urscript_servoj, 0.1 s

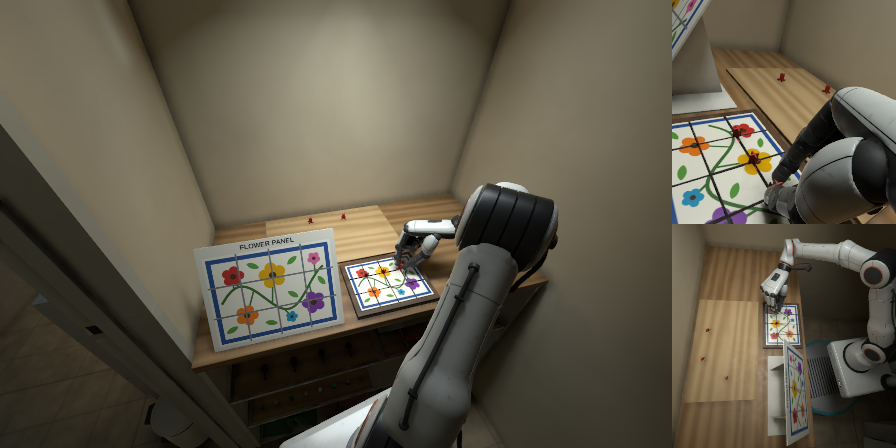R joints 58 32 91 15 105 -136, 457 -297 912, -5 44 -90, 81 54 22, 0, tips 22 54 177, 23 79 178, 10 64 89, -15 61 79, -31 59 72. Torso joints 438. Base. Camera 20 121 1517, 72 -30 -62, -39 -92 0
servoj([1.0088, 0.5672, 1.5943, 0.2569, 1.8374, -2.3691])
rq_move(255)
set_thumb([0.022, 0.054, 0.177])
set_index([0.023, 0.079, 0.178])
set_middle([0.010, 0.064, 0.089])
set_ring([-0.015, 0.061, 0.079])
set_little([-0.031, 0.059, 0.072])
set_torso([0.438])
set_base([0.000, 0.000, 0.0000])

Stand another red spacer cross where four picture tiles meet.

servoj([1.0102, 0.5678, 1.5955, 0.2594, 1.8345, -2.3658])
set_thumb([0.023, 0.066, 0.173])
set_index([0.025, 0.066, 0.173])
set_middle([0.009, 0.063, 0.090])
